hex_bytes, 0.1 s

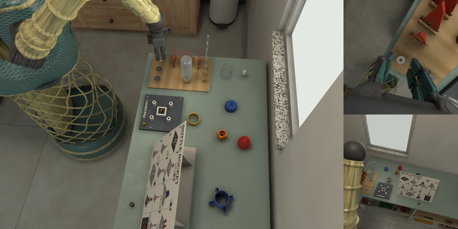R -131 1175 980, 0 100 0, 16 0 -99, 44. Base. Camera 1236, -5 88 47, 100 6 0

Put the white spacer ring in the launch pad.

7FE80281C8008008009C4800800800
